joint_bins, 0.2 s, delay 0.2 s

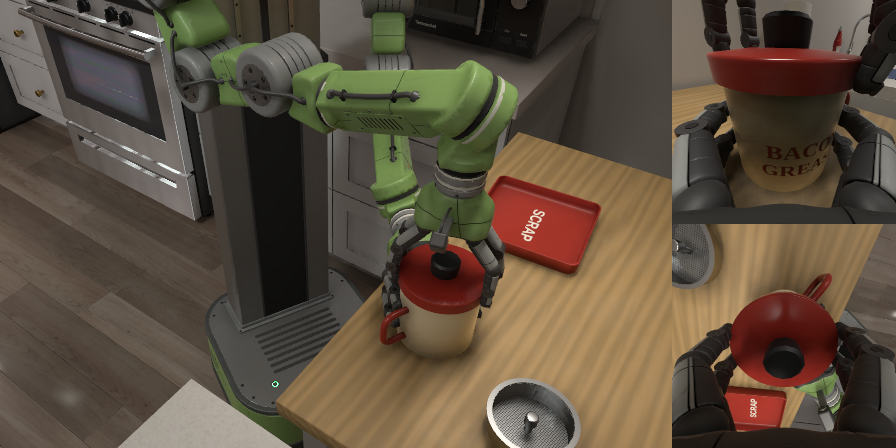R joints -19 22 73 13 127 139 -74, 579 -21 114, 0 0 -100, -76 -65 0, 106, tips 20 -61 147, 18 61 147, -18 62 147, -18 -62 147. L joints -27 -38 58 63 63 10 22, 574 -18 48, 94 -33 -5, -33 -94 0, 102, tips 18 59 147, 18 -59 147, -18 -59 147, -18 59 147. Torso joints 684. Base. Camera 1003 -410 662, -68 36 -64, 47 88 0

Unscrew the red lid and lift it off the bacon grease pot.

128 130 137 112 135 118 53 185 128 128 128 128 128 128 128 128 129 128 128 128 132 133 116 138 122 117 138 176 128 128 128 128 128 128 128 128 128 128 128 128 128 128 128 128
